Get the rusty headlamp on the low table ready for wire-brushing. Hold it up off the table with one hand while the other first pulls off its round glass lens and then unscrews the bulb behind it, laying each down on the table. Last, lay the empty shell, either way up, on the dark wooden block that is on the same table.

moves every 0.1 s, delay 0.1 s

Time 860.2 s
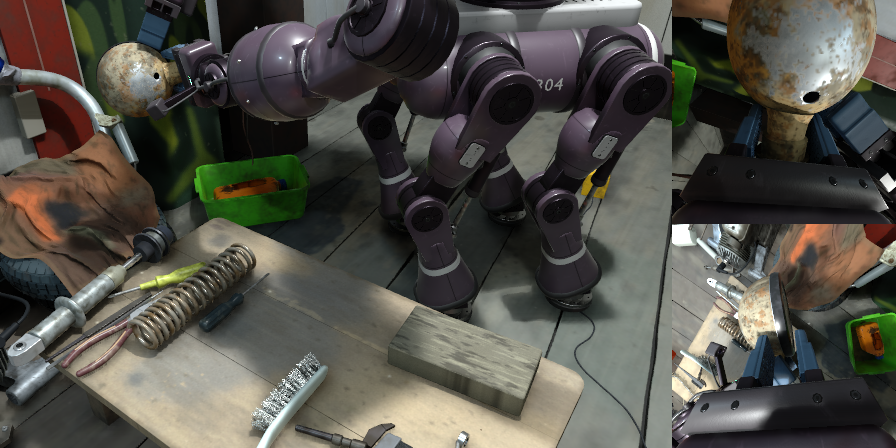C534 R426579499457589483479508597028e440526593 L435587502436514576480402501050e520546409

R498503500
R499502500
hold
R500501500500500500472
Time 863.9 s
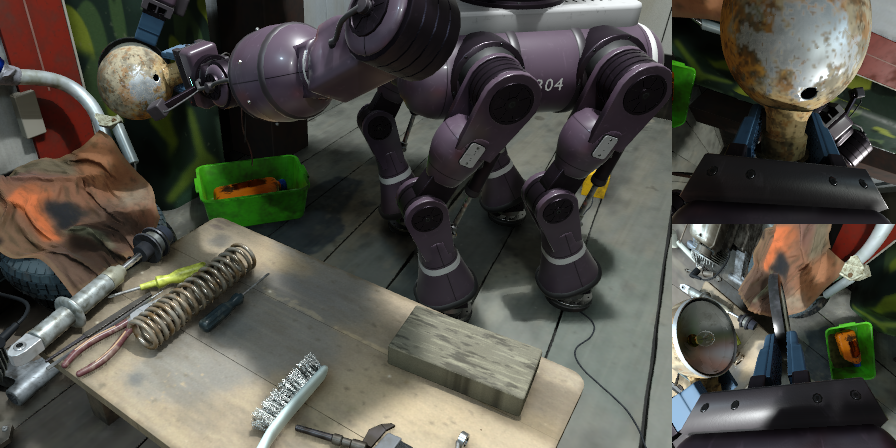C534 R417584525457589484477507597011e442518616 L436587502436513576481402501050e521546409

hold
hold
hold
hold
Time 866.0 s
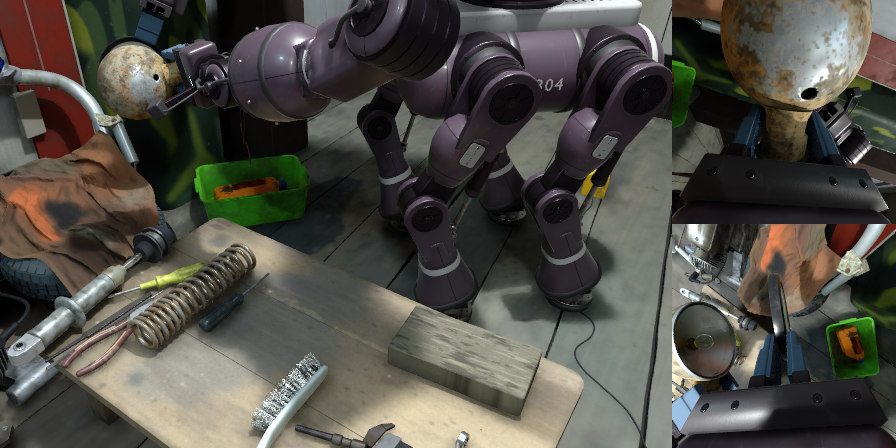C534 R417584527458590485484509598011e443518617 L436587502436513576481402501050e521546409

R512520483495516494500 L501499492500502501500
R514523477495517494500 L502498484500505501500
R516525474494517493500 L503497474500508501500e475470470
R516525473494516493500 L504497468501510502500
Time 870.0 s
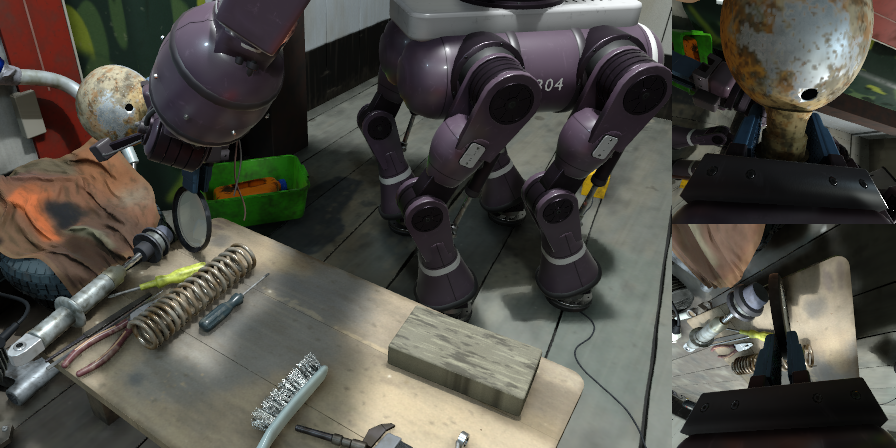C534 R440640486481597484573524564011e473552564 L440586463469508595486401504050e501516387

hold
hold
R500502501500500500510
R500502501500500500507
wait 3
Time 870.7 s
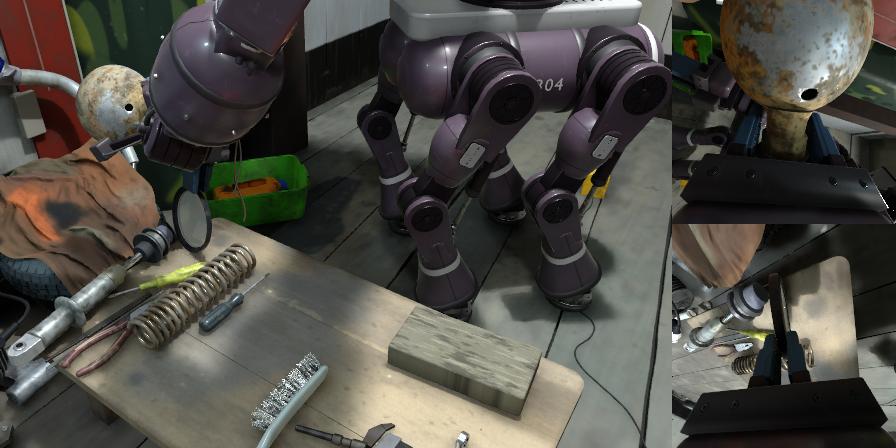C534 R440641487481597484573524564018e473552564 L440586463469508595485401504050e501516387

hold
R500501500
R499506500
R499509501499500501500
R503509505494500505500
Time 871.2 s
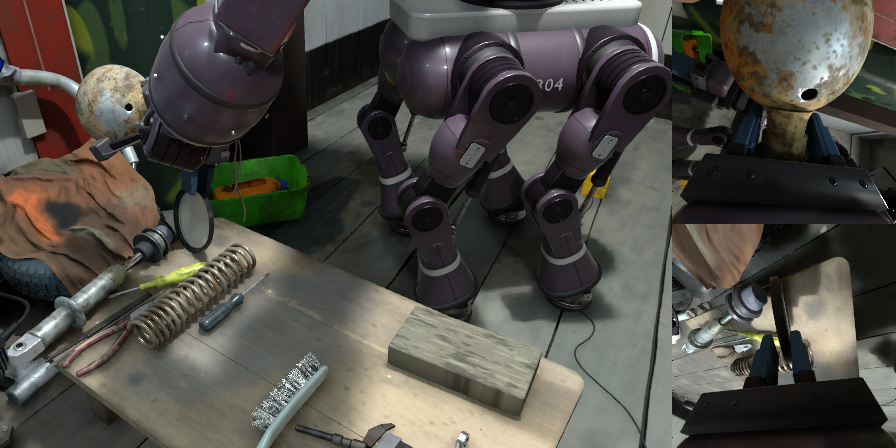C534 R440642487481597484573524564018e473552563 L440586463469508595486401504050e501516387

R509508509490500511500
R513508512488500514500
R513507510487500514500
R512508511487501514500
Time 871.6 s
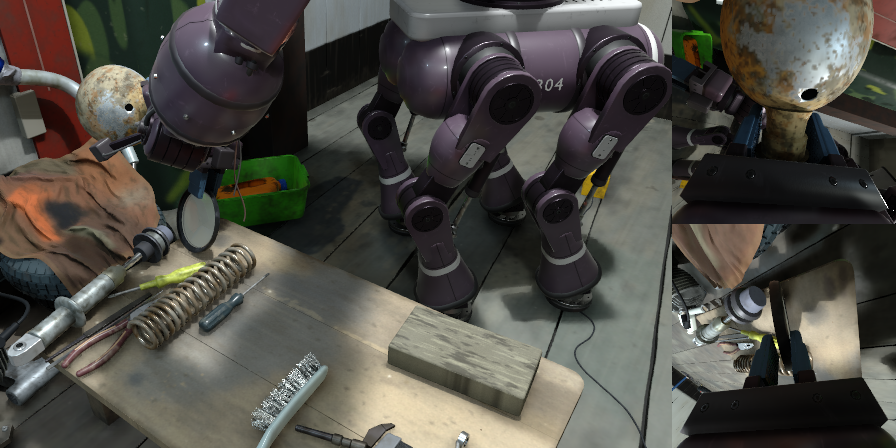C534 R443645490467590471568544559018e481557573 L440586462469508595485401504050e501516387

R511509510488500513512
R510509508
R507508506497500503517
R507509505
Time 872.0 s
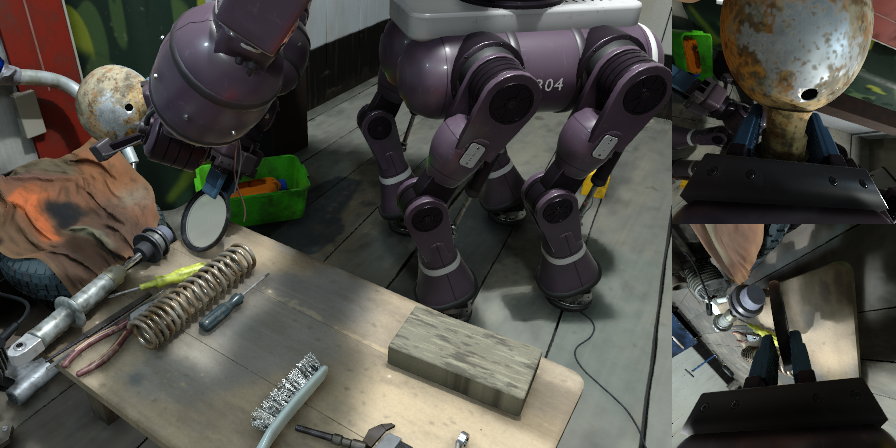C534 R447649493455580461560559553018e489560578 L440586463469508595485401504050e501516387

R509513508500500500516
R508514507e503501498
R507515507500500500505e500500496
R506516506e498499493
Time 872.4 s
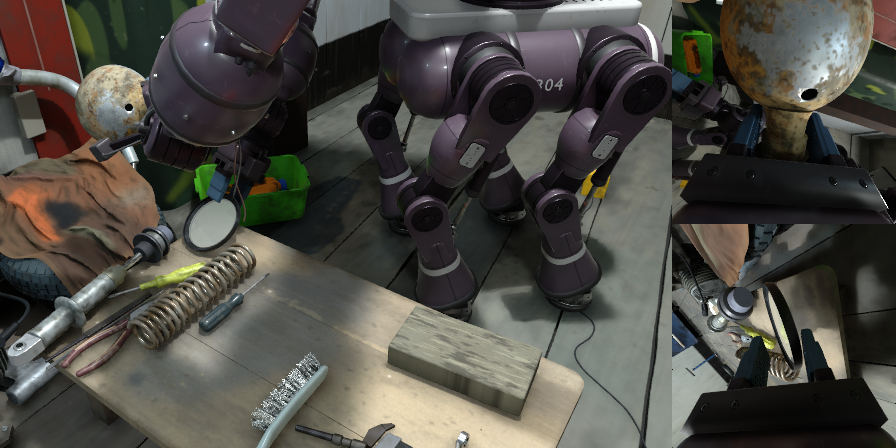C534 R450653496455580460560560552041e492561577 L440586463469508595485401504050e501516387

R505516505e498499490
R504515504e500499488
R504514503e501499486
R502512502e501499486
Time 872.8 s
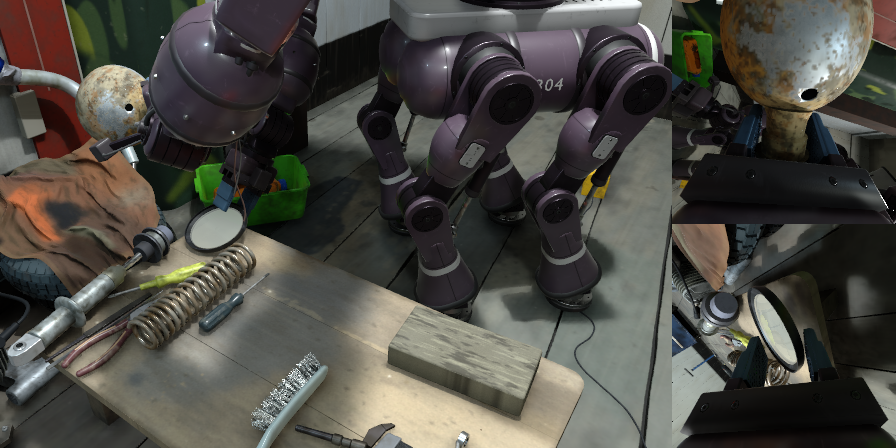C534 R453661498455580460560560552046e492560572 L440586463469508595486401504050e501516387

R501510501
R501507500
R501504501
R503501502
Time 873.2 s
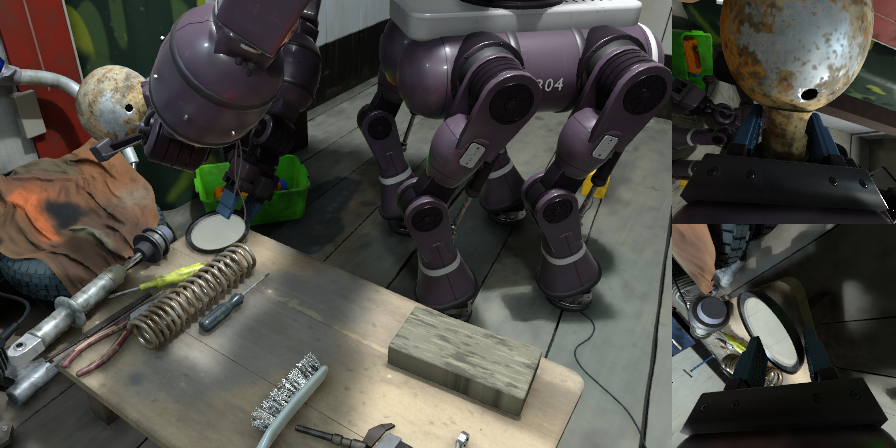C534 R453664499455580460560560552046e493560568 L440586463469508595485401504050e501516387

R500500500
hold
hold
hold
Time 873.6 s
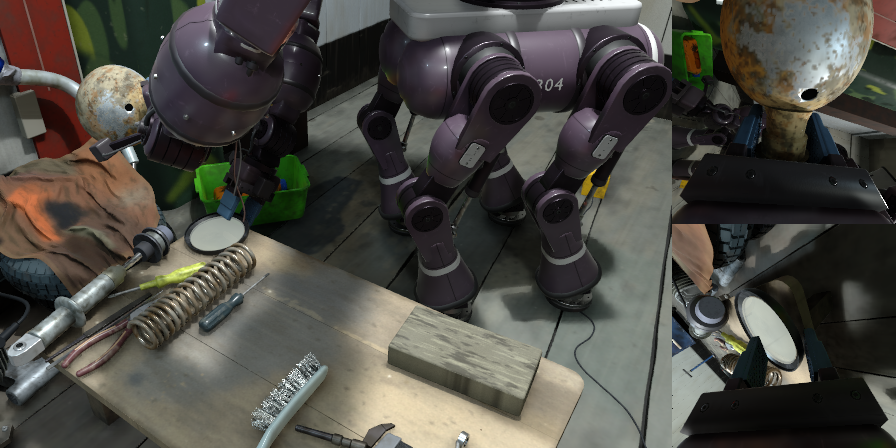C534 R454665498455580460560560552046e493560567 L440586463469508595486401504050e501516387

hold
R499498501
R497492504499500500500
R494483508
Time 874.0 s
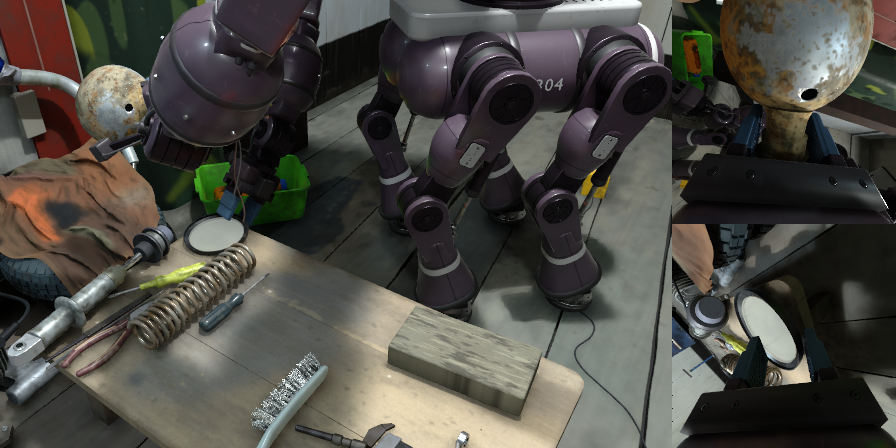C534 R453664499455580460560560552046e492560570 L440586463469508595485401504050e501516387

R491472512498499500500
R489464515497499499490
R487459516493499498500
R486458512489498497500
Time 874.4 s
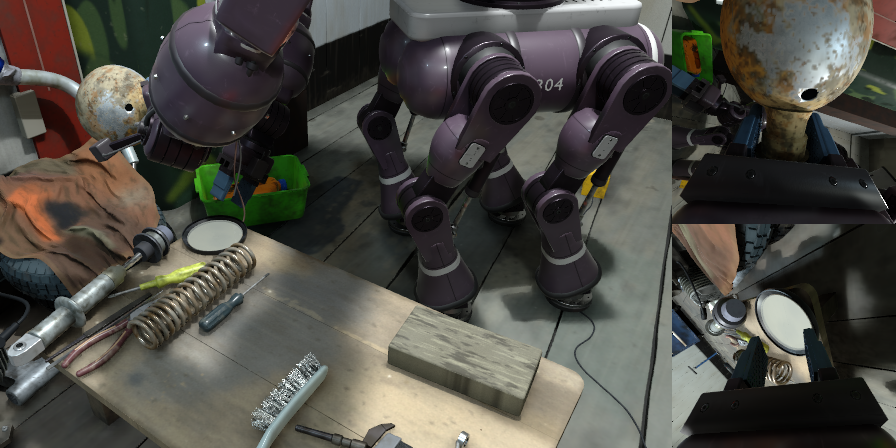C534 R450654503455579458560561551046e488559585 L440586463469508595486401504050e501516387

R486461507485497497500
R486465503482496496500
R488469500481496496500
R488471498481496496500
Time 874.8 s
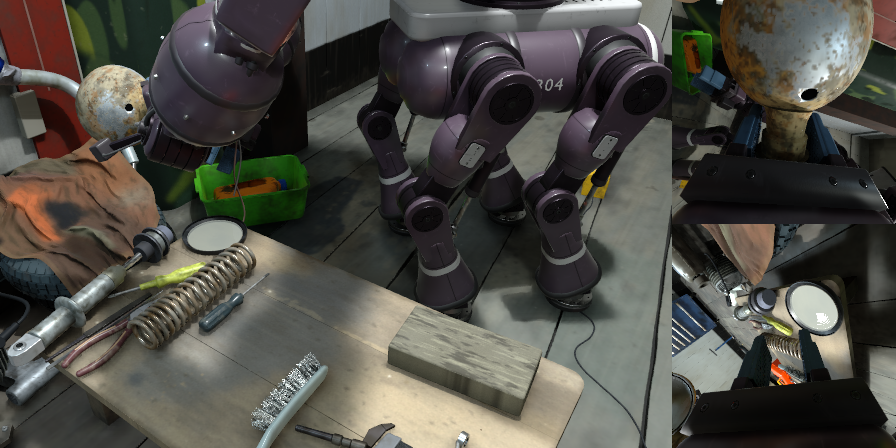C534 R444636507462570439562568539036e481554604 L440586463469508595485401504050e501516387

R489472496481496495500
R488472495481496495500
R487470493481497496500
R488470491481497496500
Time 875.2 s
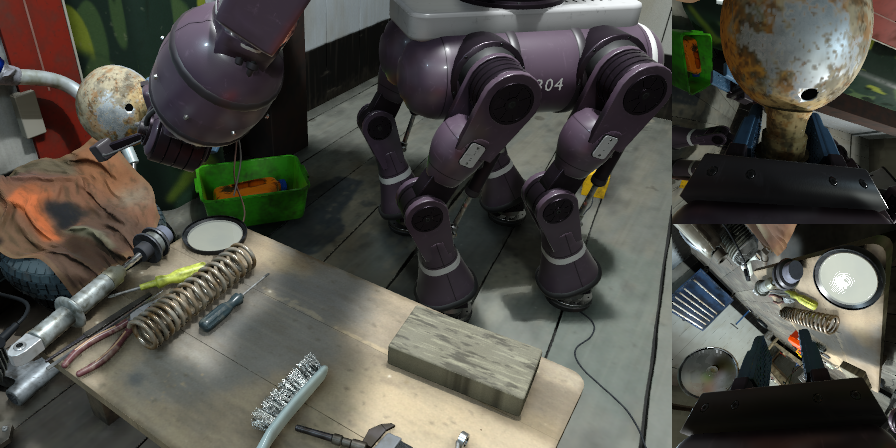C534 R440626506468555423564572525036e479552608 L440586463469508595485401504050e501516387

R487469488481496496500
R486469485481496496500
R485468482482497496500
R485468480482497495500
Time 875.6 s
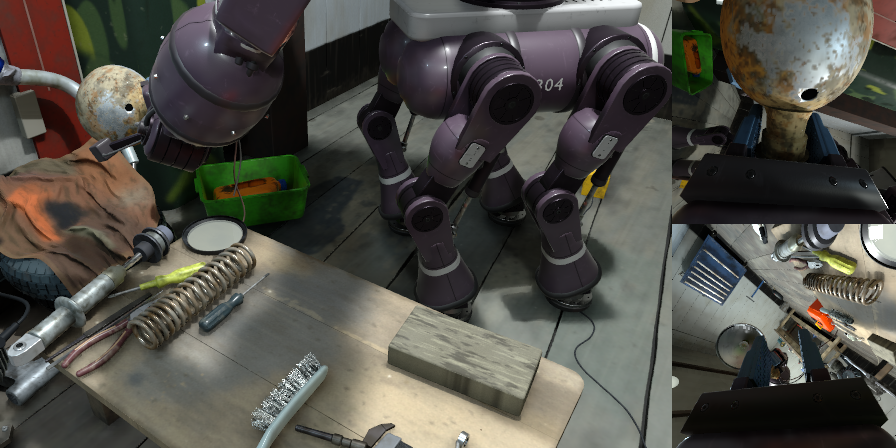C534 R434613501475534409568573509036e478551608 L440586463469508595485401504050e501516387

R485467477481496495500
R484468472481496496500
R485472464483497496500
R485476457486497497500
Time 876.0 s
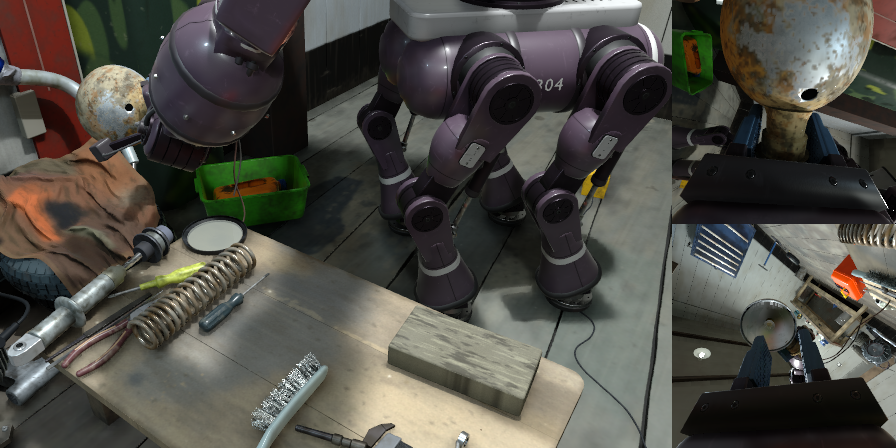C534 R428600491481510402572569493036e474552601 L440586463469508595486401504050e501516387

R489484460489498498500
R492490470493499498500
R497496485
R498498495
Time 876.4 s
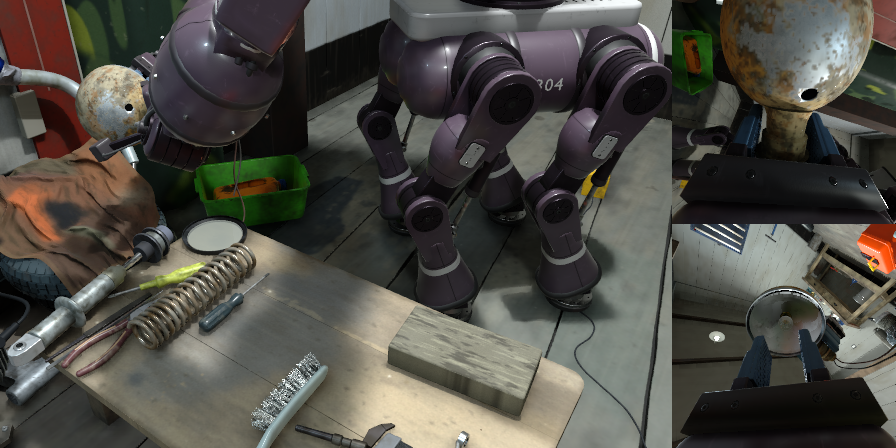C534 R423593476484494401575564484036e470552584 L440586463469508595485401504050e501516387

hold
R500500500
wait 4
R499500500
hold
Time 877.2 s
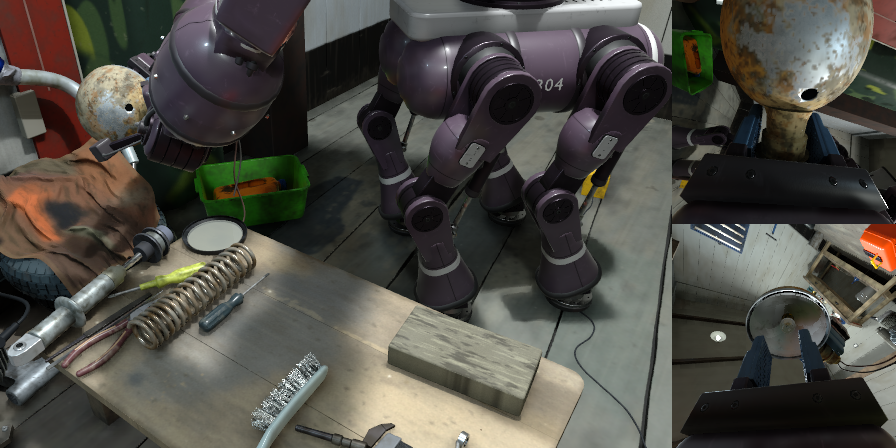C534 R422593475484494401575564484036e470552583 L440586463469508595485401504050e501516387

R500500500
hold
R502498494500499500500
R503494481501498500500
R504492473501498500500
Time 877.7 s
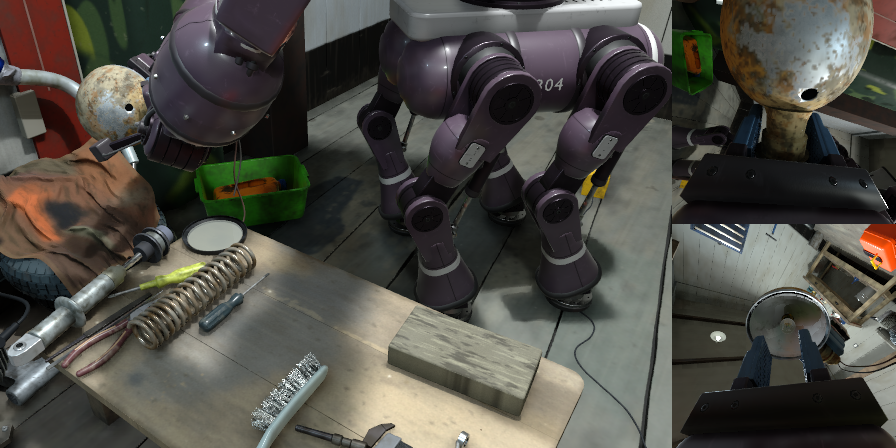C534 R422593474485494401575564484036e469552583 L440586463469508595485401504050e501516387

R503493474501498500500
R501497479
R499497481
R500499485
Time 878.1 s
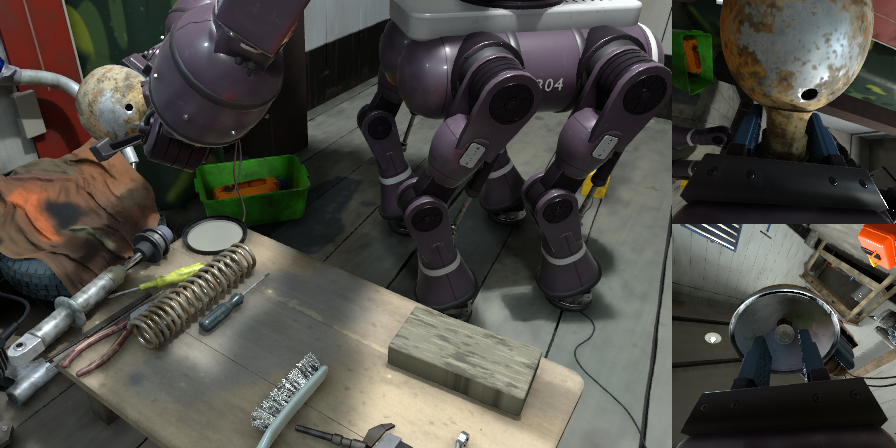C534 R423590464487495401576564487036e467550575 L440586463469508595485401504050e501516387

R499499488
R499500493
hold
hold
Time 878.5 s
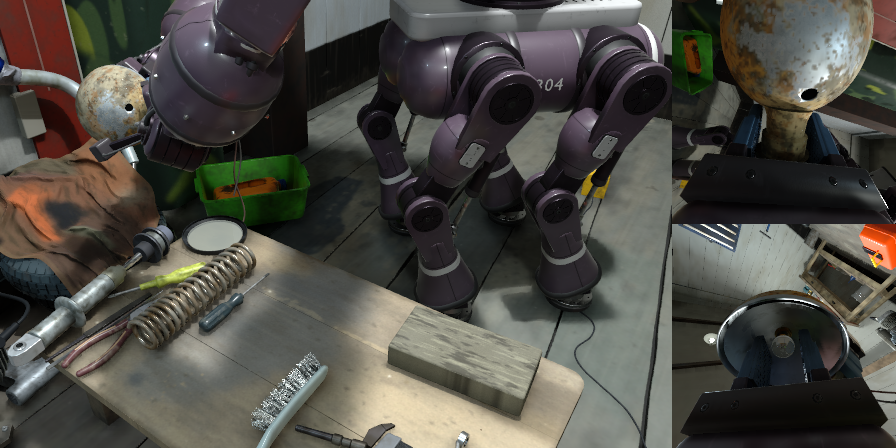C534 R423590459487495401576564487036e467549569 L440586463469508595485401504050e501516387

R500499500500500500494
hold
hold
hold
R500500500500500500494
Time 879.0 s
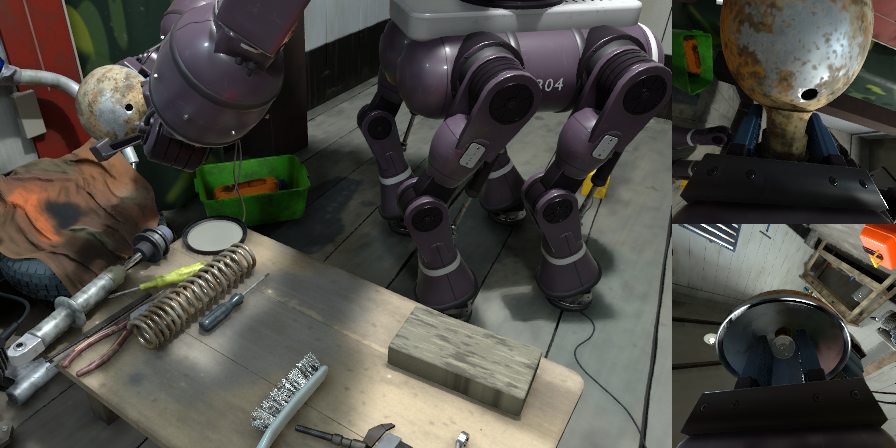C534 R423590458487496401576564487030e467549569 L440586463469508595485401504050e501516387

hold
R500500500500500500494
hold
R500500500500500500494
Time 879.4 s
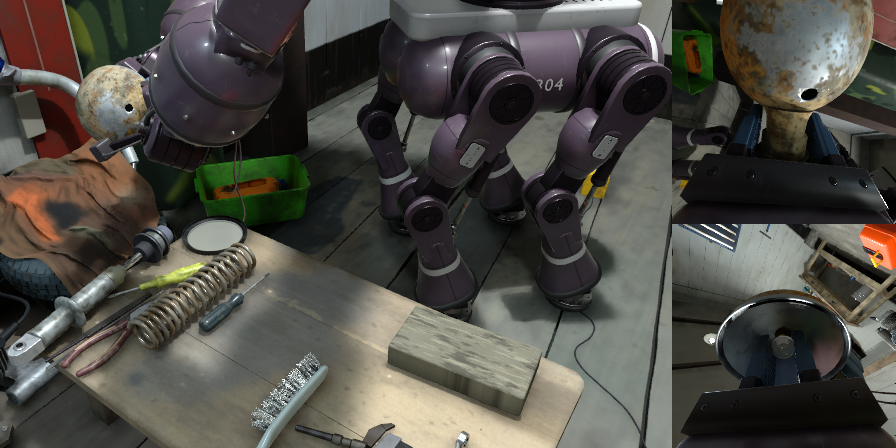C534 R423590458487495401576564487024e467549569 L440586463469508595485401504050e501516387

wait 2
R500500500503501523500
R500500500506502546500
R500500500507503558500
R500500500506503558500
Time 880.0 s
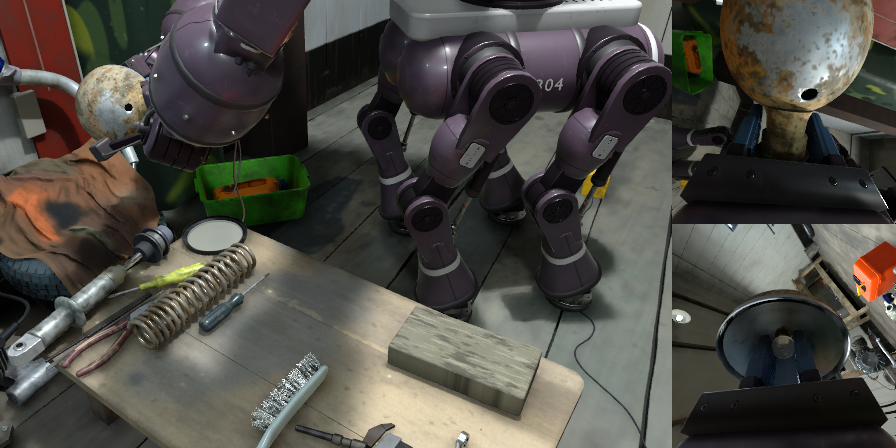C534 R423590458488496401543590491024e468550569 L440586463469508595486401504050e501516387

R500500500506503558500
R500499500506503558500
R500499500506503558500
R500499500506502558500
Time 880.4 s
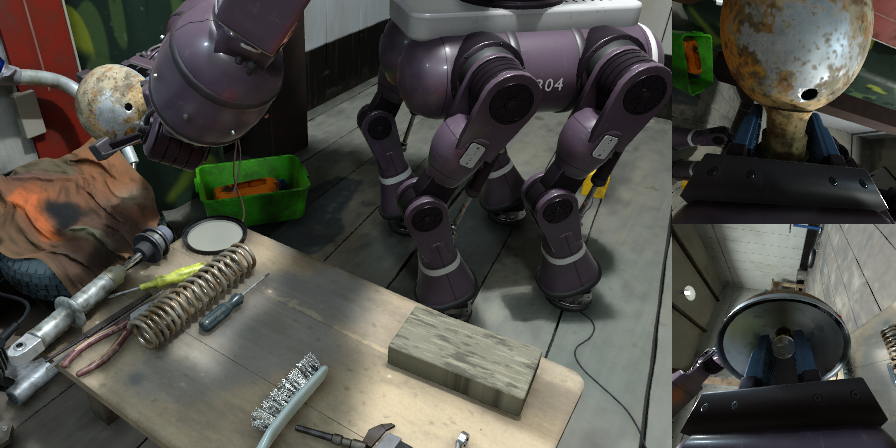C534 R422590459487496401462592501024e474553567 L440586463469508595486401504050e501516387

R500499500506502558500
R500498500506502558500
R501499500506503558500
R501499500506502554500
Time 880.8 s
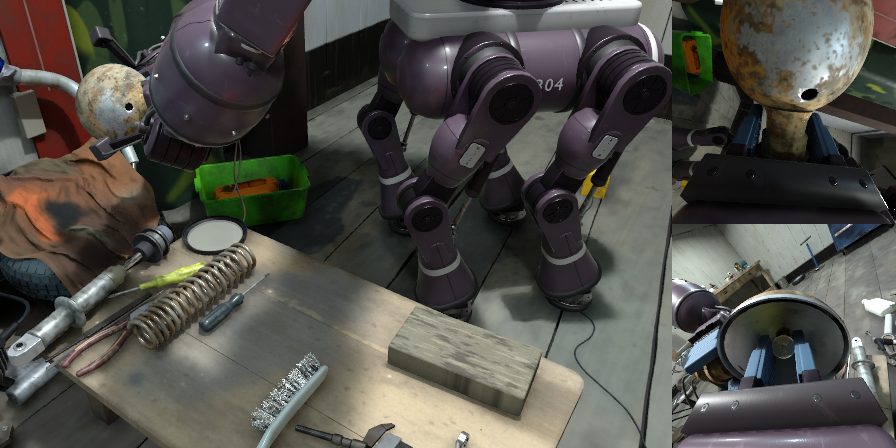C534 R422590459487496401406534511024e478554564 L440586463469508595486401504050e501516387

R501499503504501535500
R501498507
R502499510499500502500
R502501512
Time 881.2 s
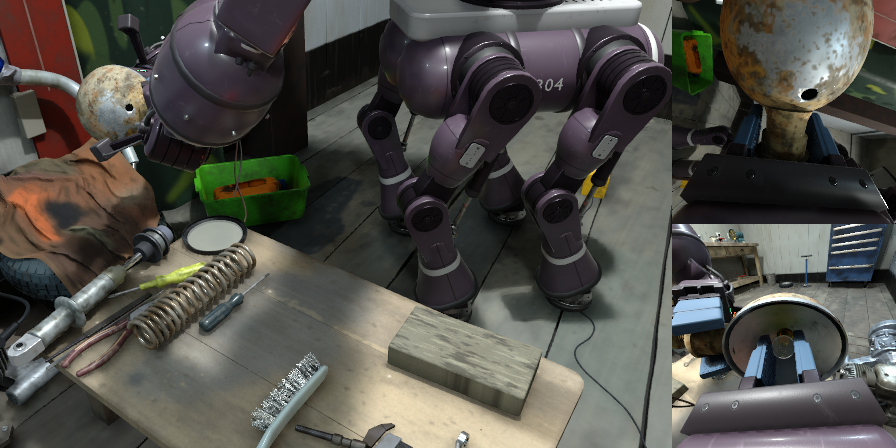C534 R423590460487496401401493513024e481555564 L440586463469508595485401504050e501516387

R502501517
R502501524
R503501529
R503501528
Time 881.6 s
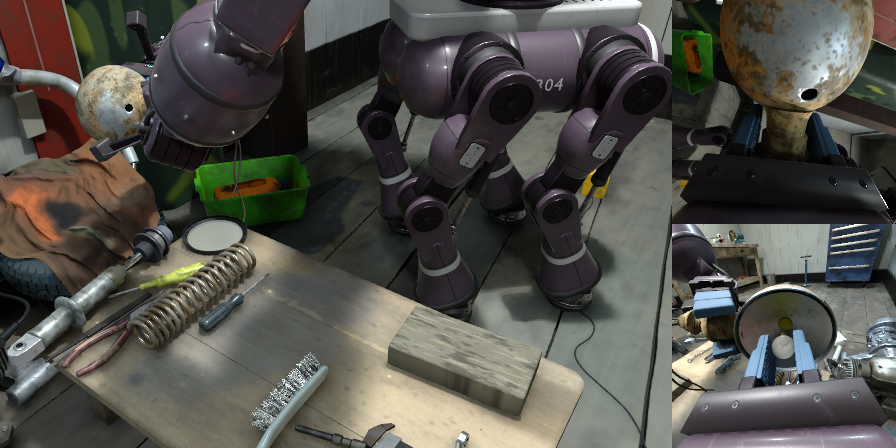C534 R424590468487496401401493513024e483557571 L440586463469508595485401504050e501516387

R502501518
R501500507
hold
hold
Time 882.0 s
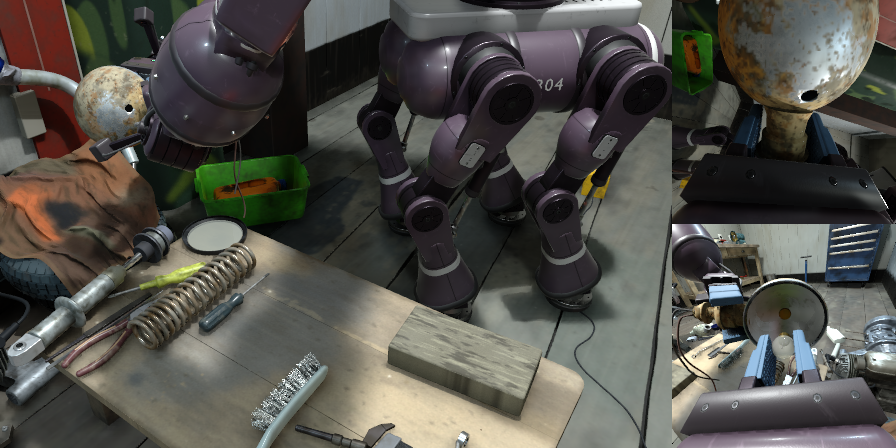C534 R425590475487496401401493513024e485559578 L440586463469508595485401504050e501516387

hold
hold
hold
hold
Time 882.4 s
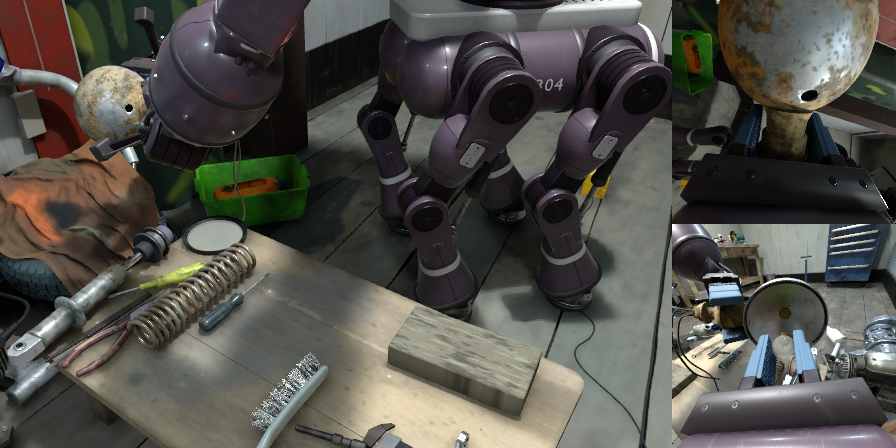C534 R425590475487496401401493513024e485559578 L440586463469508595486401504050e501516387

hold
hold
hold
hold
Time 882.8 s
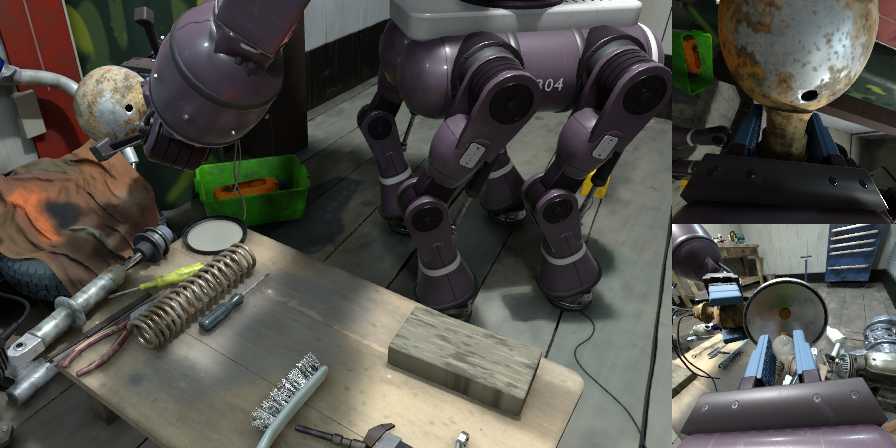C534 R424590475487496401401493513024e485559578 L440586463469508595486401504050e501516387

hold
R501501511503502499500
R503504521507503497500 L501499500
R510513525511505495500 L504501499498499500500
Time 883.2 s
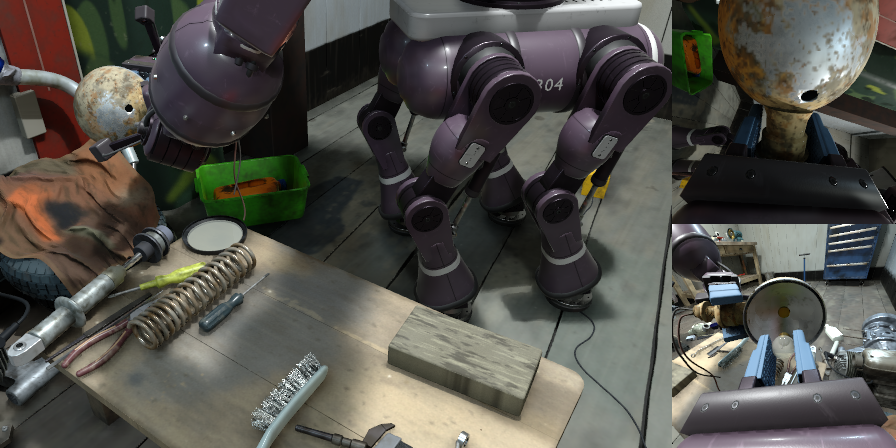C534 R425591477485499401401494515024e486559580 L440586463469508595485401504050e501516387

R516521519513507494500e505499534 L509504497496498499500
R523530511515508493500 L515508494493496498500
R526535503515509493500 L519511493491495497500
R528538498515509493500 L525515490489494496500
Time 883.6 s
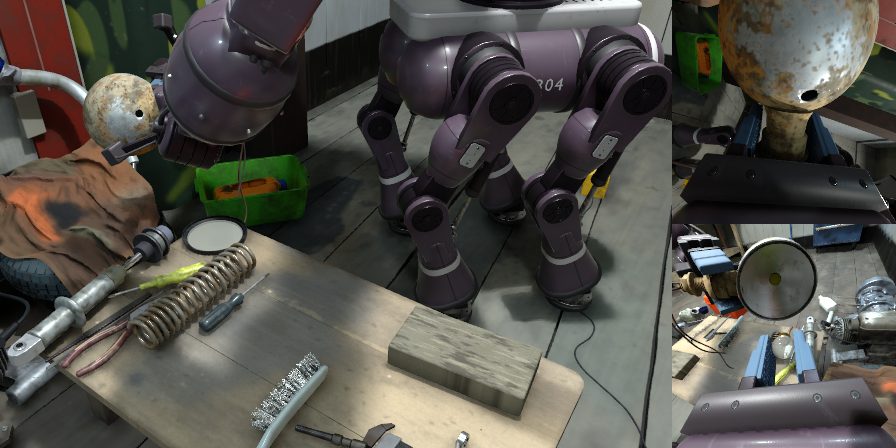C534 R434602484476522406403500525024e488559594 L446589461465518592482402512050e506514384

R529538497515508493500 L529517489487494495500
R528537498516508493500 L532517488486493495500
R529539499516508493500 L532517488486493495500
R529541500516508493500 L532518488486492495500
